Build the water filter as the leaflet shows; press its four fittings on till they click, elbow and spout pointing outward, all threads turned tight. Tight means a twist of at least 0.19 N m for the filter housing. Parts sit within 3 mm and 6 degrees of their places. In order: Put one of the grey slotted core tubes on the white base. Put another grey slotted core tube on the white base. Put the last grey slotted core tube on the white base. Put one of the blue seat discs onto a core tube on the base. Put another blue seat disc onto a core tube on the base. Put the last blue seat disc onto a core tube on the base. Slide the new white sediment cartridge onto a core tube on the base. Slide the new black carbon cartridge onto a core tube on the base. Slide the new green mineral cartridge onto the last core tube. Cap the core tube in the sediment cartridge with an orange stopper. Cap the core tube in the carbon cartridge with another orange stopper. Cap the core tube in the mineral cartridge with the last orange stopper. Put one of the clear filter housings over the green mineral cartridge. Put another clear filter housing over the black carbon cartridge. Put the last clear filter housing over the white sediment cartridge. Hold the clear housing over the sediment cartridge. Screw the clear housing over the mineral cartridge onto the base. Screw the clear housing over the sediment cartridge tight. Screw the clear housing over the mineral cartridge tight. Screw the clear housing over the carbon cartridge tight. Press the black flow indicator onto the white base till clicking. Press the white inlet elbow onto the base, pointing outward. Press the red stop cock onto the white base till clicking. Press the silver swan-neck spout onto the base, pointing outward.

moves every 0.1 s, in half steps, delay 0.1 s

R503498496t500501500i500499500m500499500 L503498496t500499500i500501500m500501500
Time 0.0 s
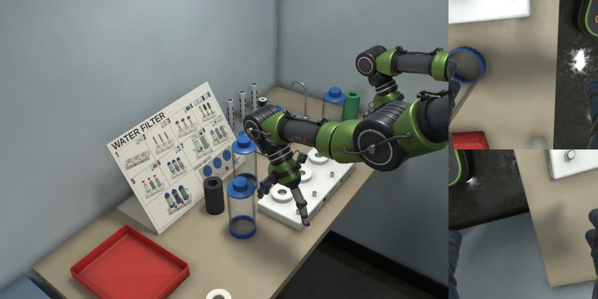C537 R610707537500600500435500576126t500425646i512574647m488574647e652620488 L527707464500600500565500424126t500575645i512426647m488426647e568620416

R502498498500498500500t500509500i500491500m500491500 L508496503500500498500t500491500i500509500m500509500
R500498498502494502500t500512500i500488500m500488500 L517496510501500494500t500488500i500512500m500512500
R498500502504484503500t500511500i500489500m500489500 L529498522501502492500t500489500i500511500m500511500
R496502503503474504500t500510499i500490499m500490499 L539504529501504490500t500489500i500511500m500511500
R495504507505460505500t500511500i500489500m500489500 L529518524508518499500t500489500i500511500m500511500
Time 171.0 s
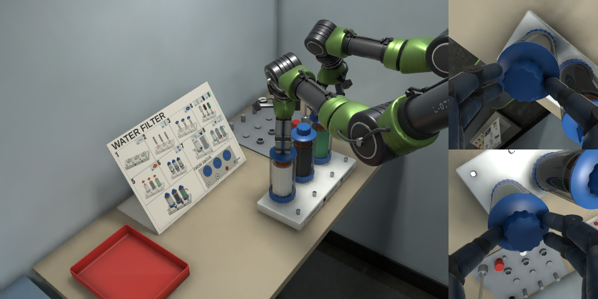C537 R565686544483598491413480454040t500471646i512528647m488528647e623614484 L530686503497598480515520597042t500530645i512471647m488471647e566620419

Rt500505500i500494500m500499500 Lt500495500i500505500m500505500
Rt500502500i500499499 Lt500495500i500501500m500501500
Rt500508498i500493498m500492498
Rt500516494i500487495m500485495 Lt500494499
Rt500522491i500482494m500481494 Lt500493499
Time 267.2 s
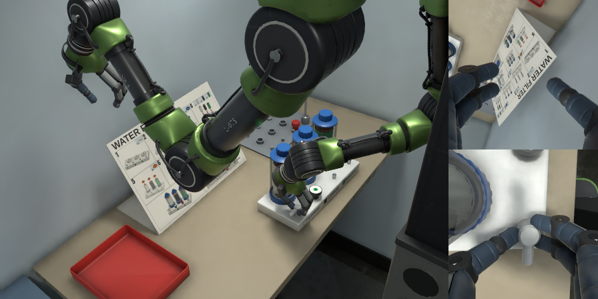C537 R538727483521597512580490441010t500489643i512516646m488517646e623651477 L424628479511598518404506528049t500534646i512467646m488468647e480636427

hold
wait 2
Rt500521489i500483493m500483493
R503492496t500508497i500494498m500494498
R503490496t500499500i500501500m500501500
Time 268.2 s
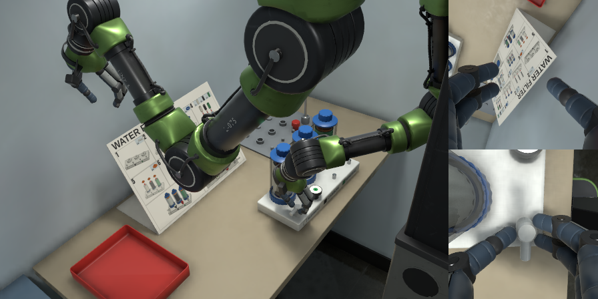C537 R538724483521597513580491441017t500484645i512518646m488519646e624650478 L424628479511598518404506528049t500534646i512467646m488468647e480636427

R508418471506514501500t500482500i500514500m500514500
R514386457510530501500t500485501m500511501
R518362454512546504500
R523356475511560506500
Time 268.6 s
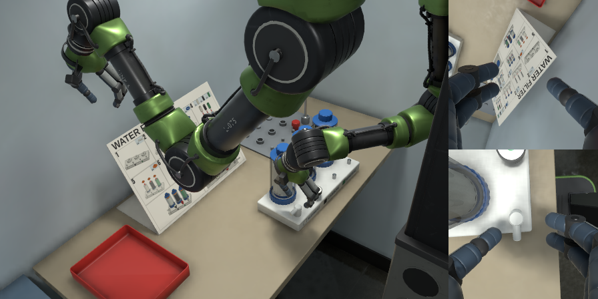C537 R539711479521597514575494434047t500467645i512531646m488532646e624650480 L424628479511598518404506528049t500534646i512467646m488468647e480636427

R527360508509572507500
R530376560505580509500
R531392605501586510500
R530414641498588512500
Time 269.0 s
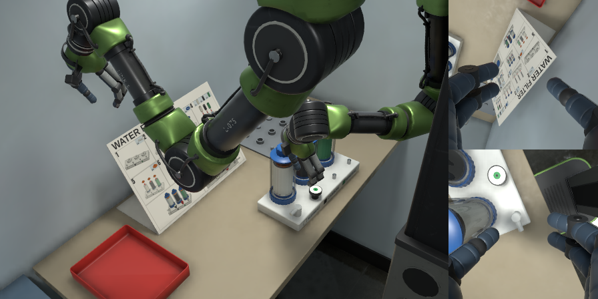C537 R542690481521597510545500411050t500466645i512533646m488533647e621651481 L424628479511598518404506528049t500534646i512467646m488468647e480636427

R529432663496586512500
R527452675496584512500
R526468683498582512500
R526484687501580510500
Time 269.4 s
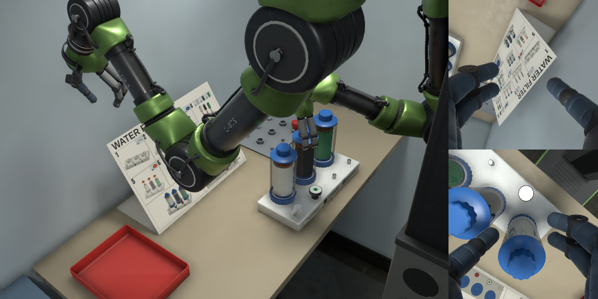C537 R546679505516599498501498400050t500466645i512533646m488533647e618652470 L424628479511598518404506528049t500534646i512467646m488468647e480636427

R524498689503578510500
R524516687503578508500
R522532684505578509500
R521552678507578507500
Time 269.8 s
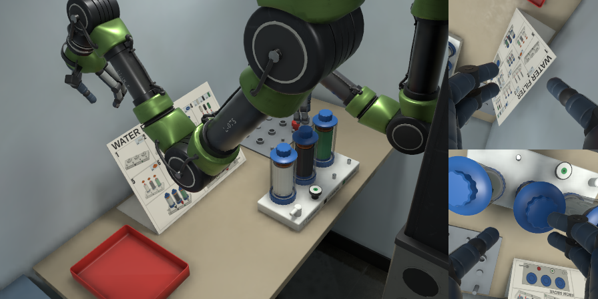C537 R549679533508599492460496408050t500466645i512533646m488533647e602654470 L424628479511598518404506528049t500534646i512467646m488468647e480636427

R518568672509576507500
R517586664511576508500
R514600657513574508500
R513610649515572508500
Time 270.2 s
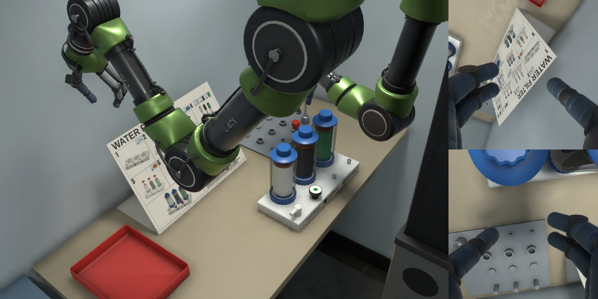C537 R551690559501600493427496432050t500466645i512533646m488533647e590653483 L424628479511598518404506528049t500534646i512467646m488468647e480636427

R512616643515572508500
R513618635515568508500
R514614625513566508500
R514598609513556508500
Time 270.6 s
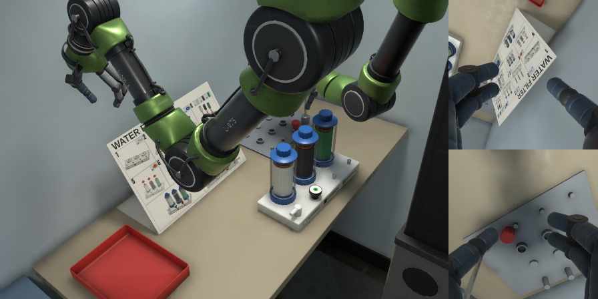C537 R552708582496600500407496463050t500466645i512533646m488533647e583650498 L424628479511598518404506528049t500534646i512467646m488468647e480636427

R512580590511548506500
R509556568510536503500
R508538545506526503500
R505520525
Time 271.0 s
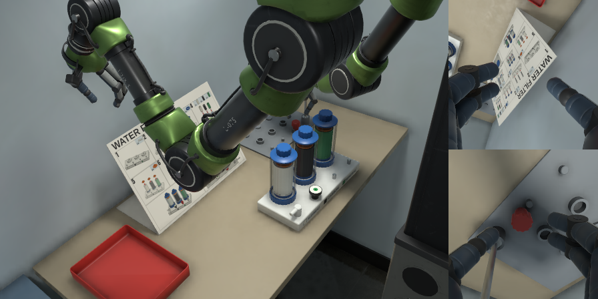C537 R553721596494600507401495487050t500466645i512533646m488533647e577643514 L424628479511598518404506528049t500534646i512467646m488468647e480636427

hold
hold
hold
hold
hold
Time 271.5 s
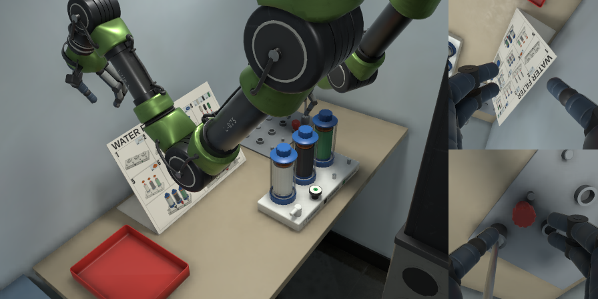C537 R554723598494599508401494492050t500466645i512533646m488533647e576640518 L424628479511598518404506528049t500534646i512467646m488468647e480636427

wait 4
R500510498t500505500i500495500m500495500
R498524498
R498538498502500500500t500505500m500495500
R498544498t500505500i500495500m500495500
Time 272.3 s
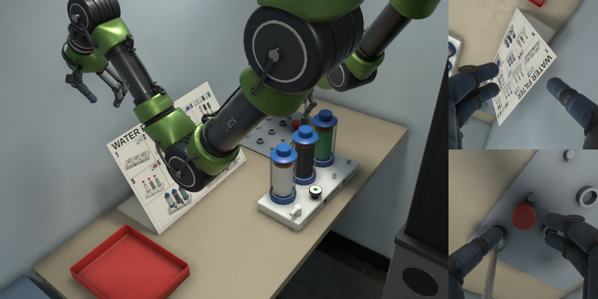C537 R553725598494599508400494492042t500470645i512529646m488529647e576640519 L424628479511598518404506528049t500534646i512467646m488468647e480636427

R501540496t500505500i500495500m500495500
R501532496t500505500m500495500
Rt500505500i500495500m500495500
Rt500505500i500496500m500495500
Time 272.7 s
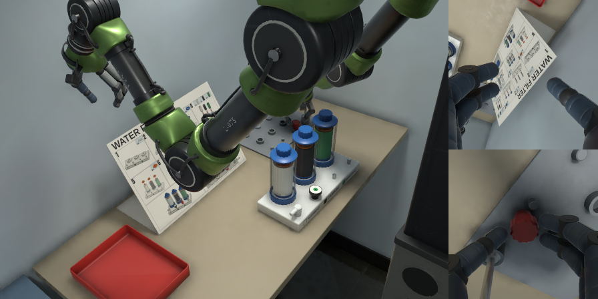C537 R553731598494599509401494492031t500476645i512524646m488524647e574638521 L424628479511598518404506528049t500534646i512467646m488468647e480636427

Rt500505500i500496500m500495500
Rt500505500i500496500m500495500
Rt500499500i500496500m500499500
Rt500505498i500497499m500495498
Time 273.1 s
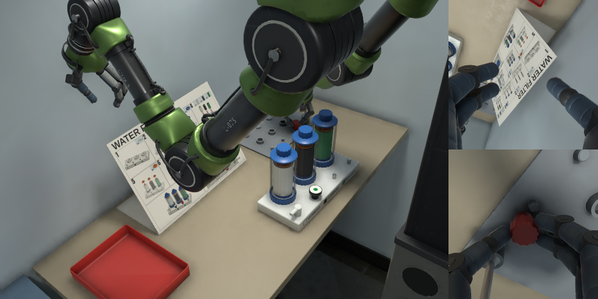C537 R553732598494599509401494492024t500479646i512520647m488520647e574637522 L424628479511598518404506528049t500534646i512467646m488468647e480636427

Rt500517493i500488496m500486495
Rt500528486i500481492m500478491
Rt500530484i500477490m500476489
Rt500528485m500475489
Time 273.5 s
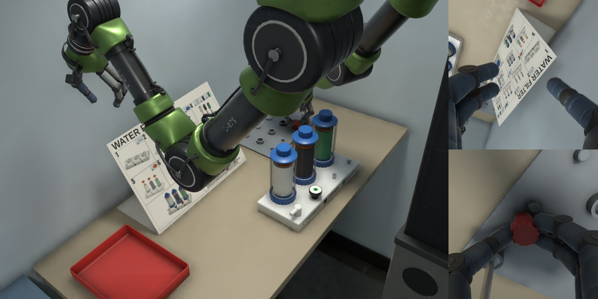C537 R553732598494599509401494492020t500482644i512519646m488519646e574637522 L424628479511598518404506528049t500534646i512467646m488468647e480636427

Rt500527486
hold
R500496498
R500484498
R500468498
R503440496
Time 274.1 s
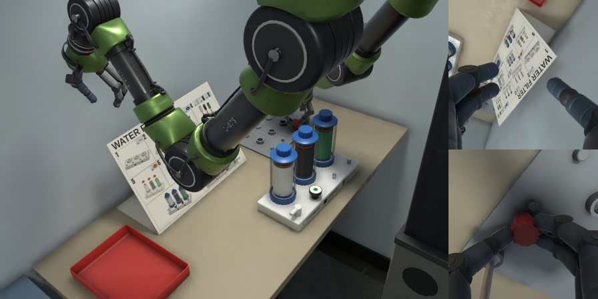C537 R553731599494599509401494492019t500483644i512519646m488519646e574637522 L424628479511598518404506528049t500534646i512467646m488468647e480636427

R503414490500498500500
R502384470500490500500
R503366444502482500500
R504358412502472500500
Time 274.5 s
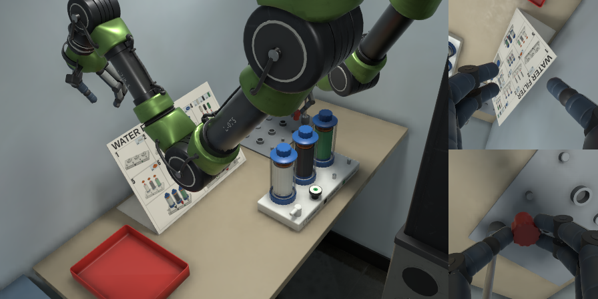C537 R553718597493599509401494489019t500483644i512519646m488519646e577642516 L424628479511598518404506528049t500534646i512467646m488468647e480636427

R507358388502464502500
R509364370502460502500
R513372358502458502500
R515380353502458502500
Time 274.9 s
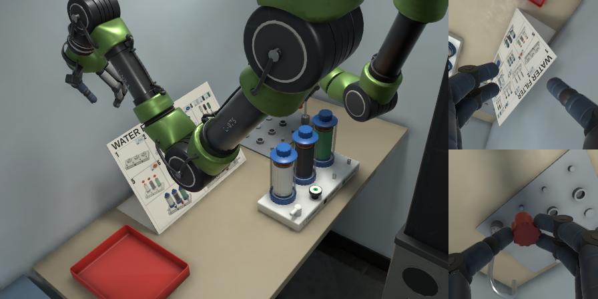C537 R554696581491599509404494471019t500483644i512519646m488519646e584650498 L424628479511598518404506528049t500534646i512467646m488468647e480636427

R520386349502458502500t500526487i500476489
R526396344502460502500
R535410339504462503500
R544438336502464502500
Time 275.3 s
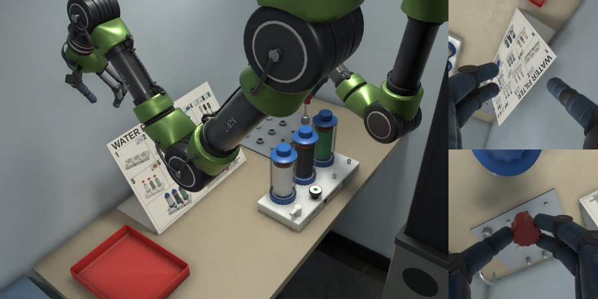C537 R556679557487599509413493451019t500482644i512519646m488519646e593654480 L424628479511598518404506528049t500534646i512467646m488468647e480636427

R554472338502468500500
R562520349501472496500
R566566365501478494500
R565608390499484494500
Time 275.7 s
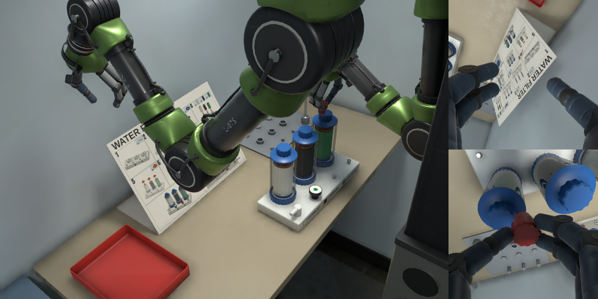C537 R564676533487599508422495437019t500482644i512519646m488519646e609652460 L424628479511598518404506528049t500534646i512467646m488468647e480636427

R560636413497490494500
R546654440495496495500
R531658462492500497500
R514644482492504499500
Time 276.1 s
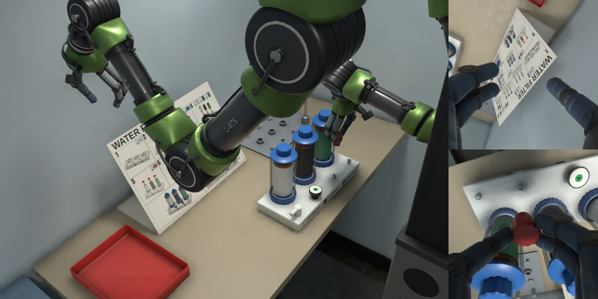C537 R573696520490599506426496433019t500482644i512519646m488519646e626645445 L424628479511598518404506528049t500534646i512467646m488468647e480636427

R503622496492506501500
R497590504494506501500
R495560507494504501500
R497532506
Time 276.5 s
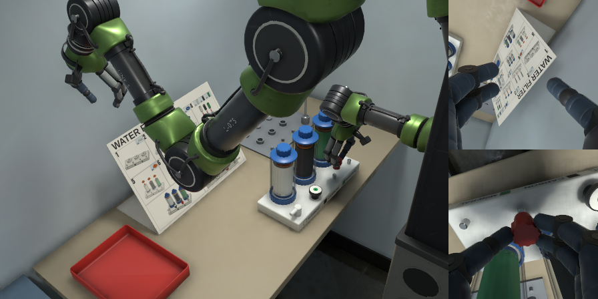C537 R573715519490599502424494435019t500482644i512519646m488519646e625645445 L424628479511598518404506528049t500534646i512467646m488468647e480636427

R498514502498502502500
R500504500
hold
hold
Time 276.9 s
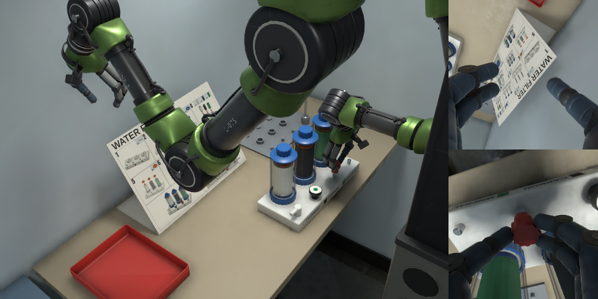C537 R573718520489599501423492436019t500482644i512519646m488519646e623646446 L424628479511598518404506528049t500534646i512467646m488468647e480636427

Rt500526489
hold
R502504500
R502512500
R502520500
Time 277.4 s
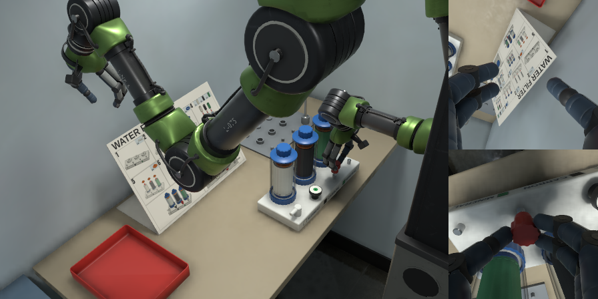C537 R573718520489599501423492436019t500482645i512519646m488518646e623646446 L424628479511598518404506528049t500534646i512467646m488468647e480636427

R502524500
R502526500
R502526498
R502520498
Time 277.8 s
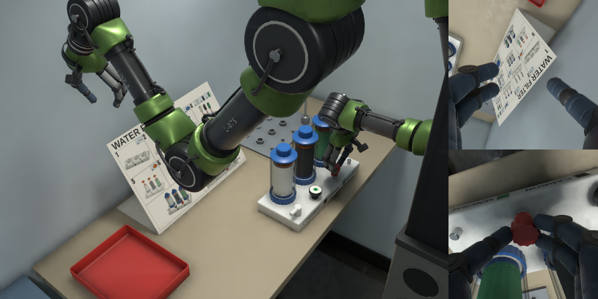C537 R573722520489599501423492436019t500482645i512519646m488518646e623646446 L424628479511598518404506528049t500534646i512467646m488468647e480636427

hold
hold
hold
hold
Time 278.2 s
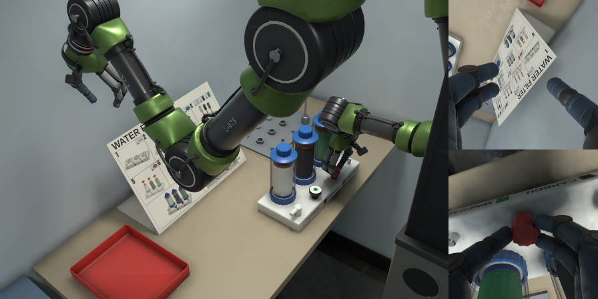C537 R573724520489599501423492436019t500482645i512519646m488518646e622647447 L424628479511598518404506528049t500534646i512467646m488468647e480636427

hold
R500506498
R500512498
R500516500
R502518500
R502522498
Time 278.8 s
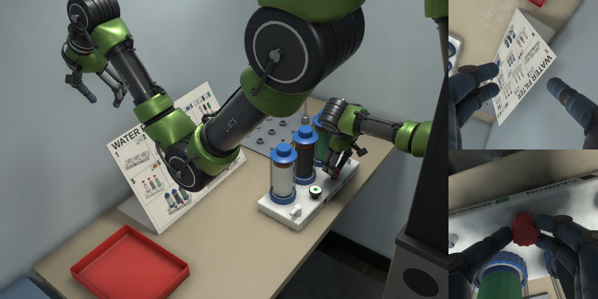C537 R573725520489599501423492436019t500482645i512518646m488518646e622647447 L424628479511598518404506528049t500534646i512467646m488468647e480636427

R502524498
Rt500528485i500478491m500477490
hold
hold
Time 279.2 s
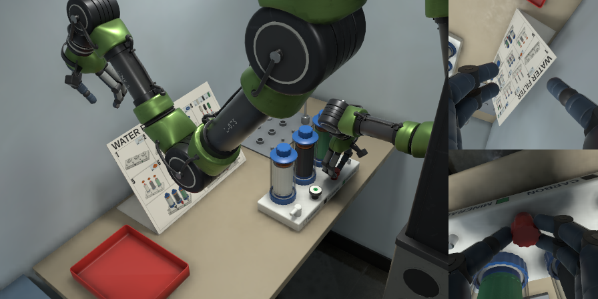C537 R573726520489599501423492436019t500483644i512519645m488518646e622647447 L424628479511598518404506528049t500534646i512467646m488468647e480636427

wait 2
R500512498
R500506498
R500500498
R500496498
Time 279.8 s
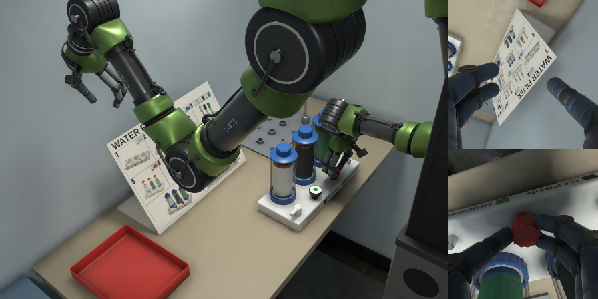C537 R573726520489599501423492436019t500483643i512519645m488519646e622647447 L424628479511598518404506528049t500534646i512467646m488468647e480636427

R500494498
R500492498
hold
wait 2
R500492498t500521490i500483494m500482493
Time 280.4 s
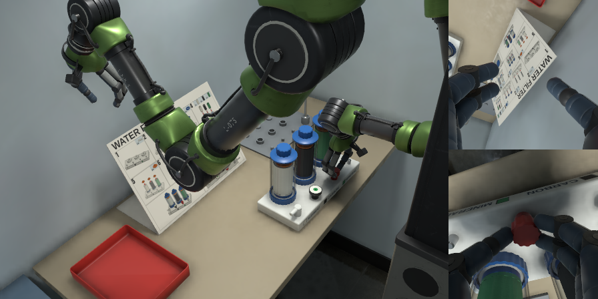C537 R573725520489599501423492436019t500482644i512519646m488519646e622647447 L424628479511598518404506528049t500534646i512467646m488468647e480636427

R500490498t500508497i500494498m500494498
Rt500499500i500501500m500501500
R500486498t500498500i500502500m500502500
R502476498t500498500i500503500m500503500
R504464497t500497500i500504500m500504500
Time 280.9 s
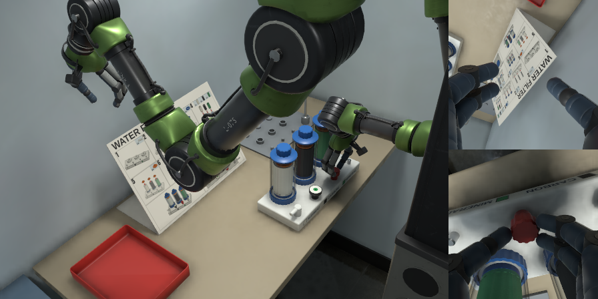C537 R572724520489599501423492436024t500479644i512522646m488521646e622647447 L424628479511598518404506528049t500534646i512467646m488468647e480636427

R511438493503496496500t500493501i500506500m500507500
R518408488503494492500t500493501
R521372491506492487500
R522348501504492482500t500497500m500502500
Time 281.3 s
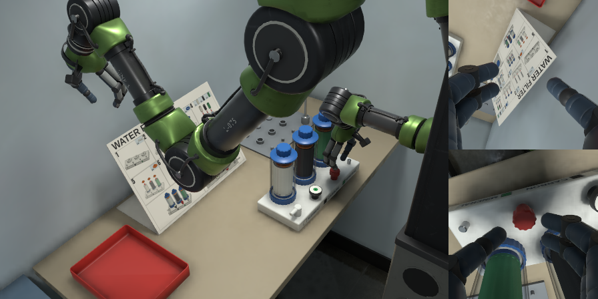C537 R574714519491600502424494435037t500473645i512527646m488527646e624646445 L424628479511598518404506528049t500534646i512467646m488468647e480636427

R509340525502494482500t500498500i500501500
R491346555498496484500
R468368593494500487500
R452390623491502491500
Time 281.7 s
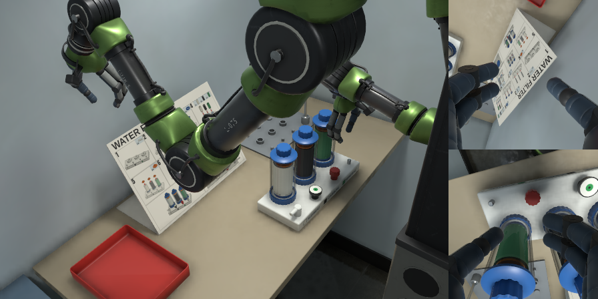C537 R575690524500600503427502432040t500471645i512528646m488528646e623646447 L424628479511598518404506528049t500534646i512467646m488468647e480636427

R442420648489504494500
R440442662488504498500
R445468670490502501500
R455486676491500505500
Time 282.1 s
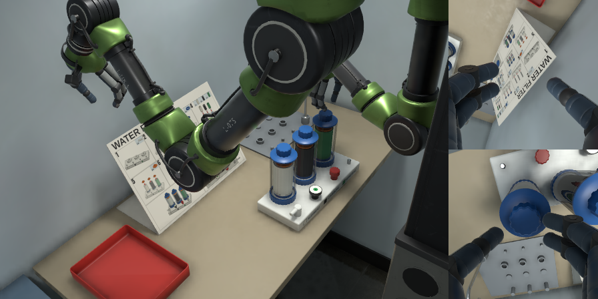C537 R566678546503600497425500433040t500471645i512528646m488528646e602654468 L424628479511598518404506528049t500534646i512467646m488468647e480636427

R464506679495498507500
R474522680497494508500
R483536679499492510500
R487544678501492510500
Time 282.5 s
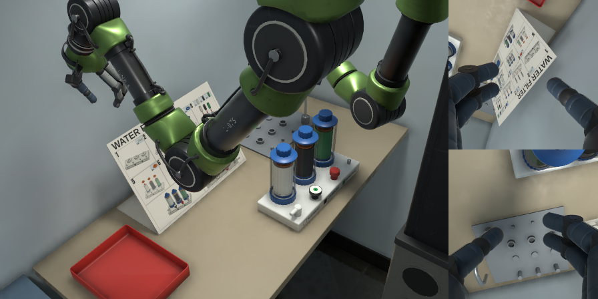C537 R560679574500600492427494432040t500471645i512528646m488528646e587652492 L424628479511598518404506528049t500534646i512467646m488468647e480636427

R490548672503492510500
R493548662503492510500
R494542640503492508500
R493534616503494506500
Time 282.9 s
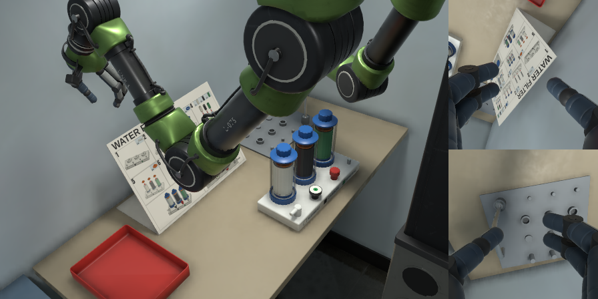C537 R558686601495599491430490429040t500471645i512528646m488528646e581645512 L424628479511598518404506528049t500534646i512467646m488468647e480636427

R495524584503496504500
R495516556
R496508530
hold
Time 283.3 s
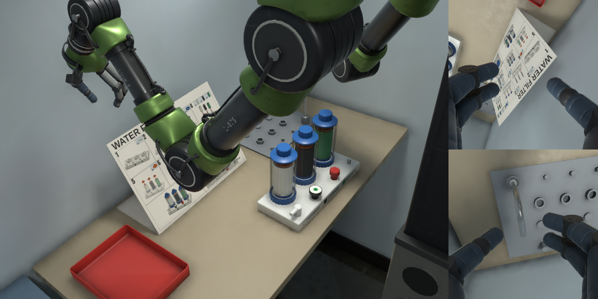C537 R557690615493599491432489428040t500471645i512528646m488528646e579637525 L424628479511598518404506528049t500534646i512467646m488468647e480636427

hold
hold
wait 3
R500498498500496500500t500504500i500496500m500496500
R498498498500494500500
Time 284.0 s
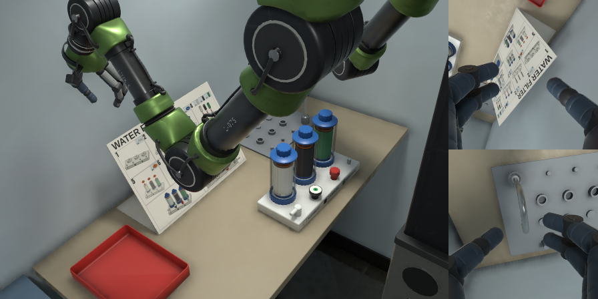C537 R557690616493599492432489427040t500471645i512528646m488528646e579636526 L424628479511598518404506528049t500534646i512467646m488468647e480636427

Rt500500501i500500501m500499500
R498496498502496500500t500507498i500495499m500494498
R501496496t500501500i500499500m500499500
Rt500509497i500493498m500493498
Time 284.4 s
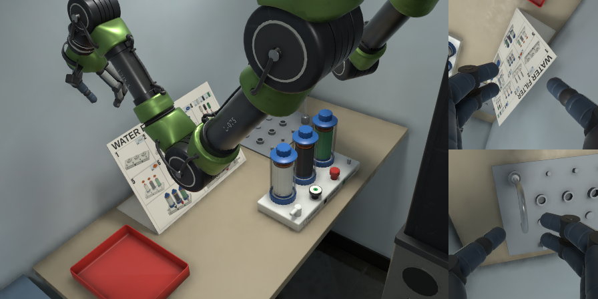C537 R557690616493599492434489426034t500474645i512525646m488525646e579636526 L424628479511598518404506528049t500534646i512467646m488468647e480636427

Rt500498501i500501501m500502501
Ri500501501m500502501
R500500498t500500502i500498501m500499501
R501512496t500503501i500496501m500496501
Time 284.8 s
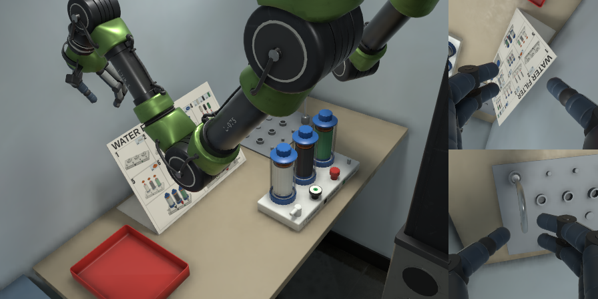C537 R557690616493599493434490425029t500477645i512523646m488523646e579637525 L424628479511598518404506528049t500534646i512467646m488468647e480636427

R499524496498500500500t500504500i500495500
R499538494t500503499i500498499m500498499
R497544494t500513496i500490497m500491497
R497540492t500504499i500496499m500496499
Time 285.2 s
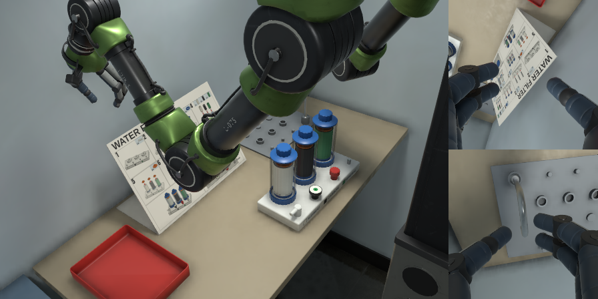C537 R557693616493599492434489425022t500480645i512519647m488519647e579636525 L424628479511598518404506528049t500534646i512467646m488468647e480636427

R499530494t500511496i500491497m500490497
Rt500495502i500504501m500503501
R501506496m500504502
hold
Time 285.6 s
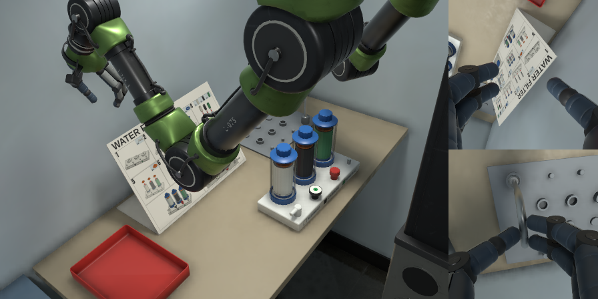C537 R556699615493599491434489425006t500489643i512512644m488512644e578637525 L424628479511598518404506528049t500534646i512467646m488468647e480636427

hold
Ri500501501
hold
Rt500503500i500497500m500496500
R500498498t500504500i500495500m500495500
R500500498t500504500i500495500m500495500
